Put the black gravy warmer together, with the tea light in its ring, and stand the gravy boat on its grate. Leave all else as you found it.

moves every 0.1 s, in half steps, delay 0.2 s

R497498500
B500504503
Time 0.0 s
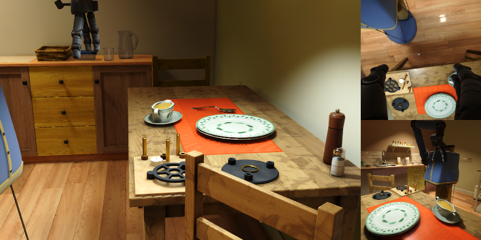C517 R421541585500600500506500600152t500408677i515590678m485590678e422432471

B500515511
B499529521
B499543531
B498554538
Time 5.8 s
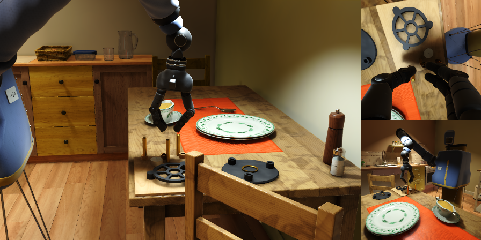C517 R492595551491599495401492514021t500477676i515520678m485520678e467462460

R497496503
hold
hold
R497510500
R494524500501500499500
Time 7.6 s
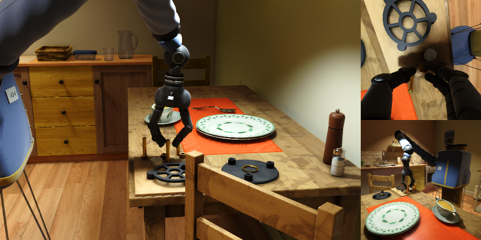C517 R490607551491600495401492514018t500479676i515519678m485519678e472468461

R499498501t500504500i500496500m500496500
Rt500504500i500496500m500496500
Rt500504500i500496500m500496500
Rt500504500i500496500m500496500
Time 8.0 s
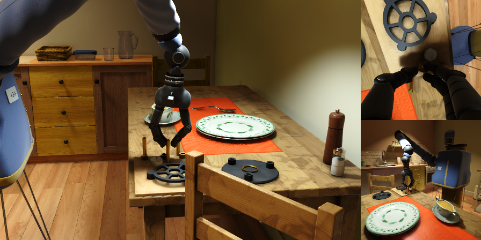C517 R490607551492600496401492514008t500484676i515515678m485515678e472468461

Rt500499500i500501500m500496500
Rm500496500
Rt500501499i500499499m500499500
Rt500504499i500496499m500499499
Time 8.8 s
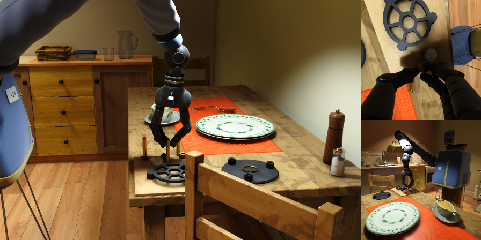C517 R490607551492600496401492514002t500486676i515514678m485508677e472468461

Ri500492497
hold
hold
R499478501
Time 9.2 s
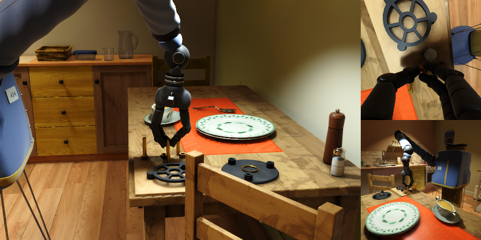C517 R490607551492600496401492514000t500488676i515514679m485506676e472468461

R499458501499498499500
R501440499500496500500
R510436495499494501500
R536450481499494501500
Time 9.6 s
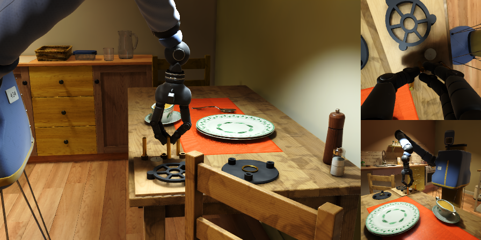C517 R491602551492600495401493513000t500488676i515514678m485505676e469465459

R561476468499494501500e509520478
R581492455499492501500e517534475
R593498447499492501500e514524488
R596496447499492501500e507510501
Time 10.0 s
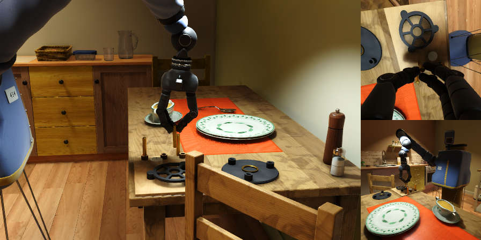C517 R498594547491599495401492509000t500488676i515514678m485505676e468464457

R599492447497490500500
R600494445497490500500
R600494445497492500500
R599496447497492500500e526530510
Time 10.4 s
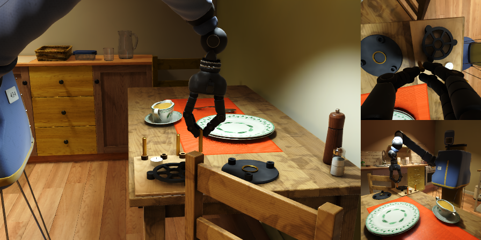C517 R518594536489599493401489503000t500488676i515514678m485505676e469467455

R596498447497490500500e530536514
R581510455497492500500e528530520
R562520467497494497500
R536530481
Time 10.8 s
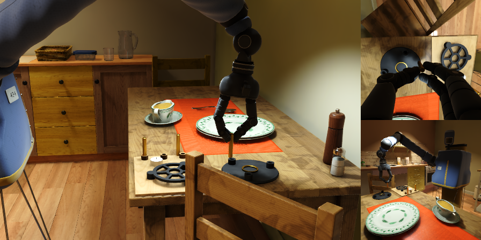C517 R539594525488599492401487496000t500488676i515514678m485505676e474472457

R514532494
R501520499
R499504501t500505498i500491496
hold
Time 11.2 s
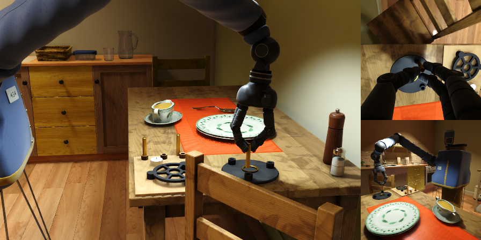C517 R548601520488599491401488494000t500488676i515514678m485505676e478477460

hold
R499498501
R499502501
R500504500
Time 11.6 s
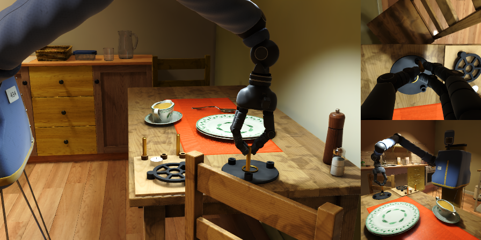C517 R548601520489599490401488494000t500487676i515513678m485505676e478477460

R501506501
R500506503
R497508503
R499508501
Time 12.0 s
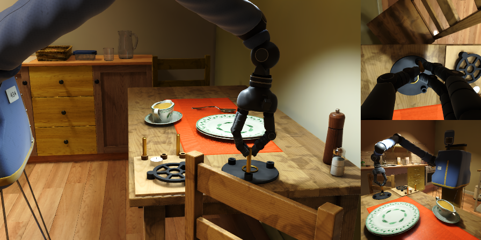C517 R549602520489599490401488494000t500487676i515513678m485505676e478478460

R497508500
R497508500
R496508502
R499508501
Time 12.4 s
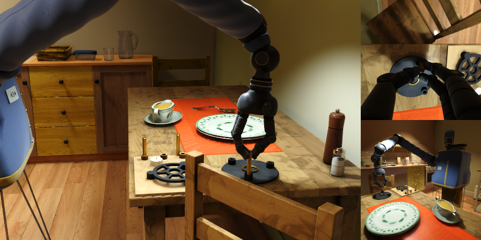C517 R549604520489599490401488494000t500487676i515513678m485505676e479479460

R499506501
R499506501
R496508502
R497508500
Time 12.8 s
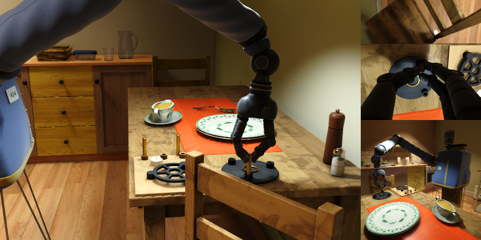C517 R549607520489599491401488494000t500487676i515513678m485505676e480481459

R499496501
hold
hold
hold
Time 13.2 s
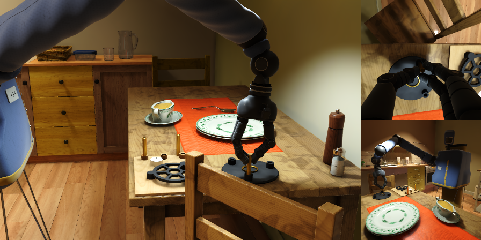C517 R549608520489599491401488494000t500488676i515514678m485505676e480481459

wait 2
Rt500504499i500493497
Rt500501500i500497499
Rt500499500i500501500m500501500
Rt500498500i500502500m500502500
Rt500497500i500503500m500504500
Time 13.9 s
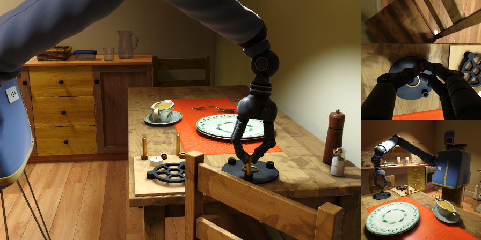C517 R549608520489599491401488494000t500487676i515514678m485505676e480481459

Rt500496500i500504500m500505500
Rt500494500i500505500m500510501
Ri500503500m500510502
Ri500501500m500508502
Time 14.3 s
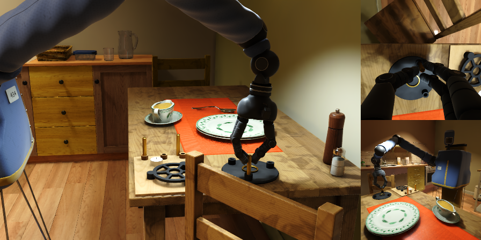C517 R549608520489599491401488494006t500484676i515517678m485509676e480481459

hold
R497494503t500498501i500501500m500504501
R497480503
R496462502
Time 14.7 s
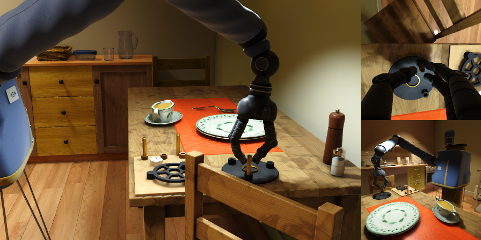C517 R549608520489599491401488494017t500480676i515520678m485518678e480481459

R496440502501496499500t500499500i500501500
R495430503503494497500
R479442508503492497500
R457466515503492497500t500497500i500503500m500503500
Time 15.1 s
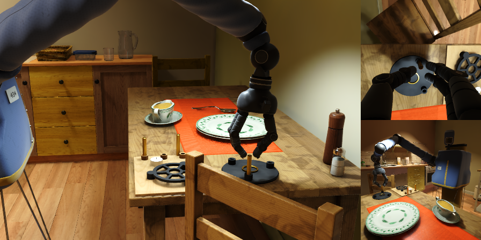C517 R549599520490599491401489492020t500478677i515521678m485521678e477476458

R431492526503492497500t500489500i500511500m500511500e480486471
R411506533503490497500t500487500i500513500m500513500
R396512538503488497500
R393512538505488497500
